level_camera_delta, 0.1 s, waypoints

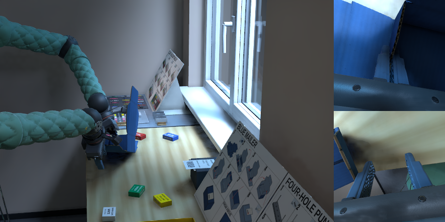R -227 690 1650, 11 84 53, -6 53 -84, 50. L -192 775 1988, 47 79 -39, -8 -40 -91, 3. Base. Camera 798, 0 30 95, 100 0 0

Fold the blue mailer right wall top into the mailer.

R503504527502500500501 L500504494521500498497 B500500500
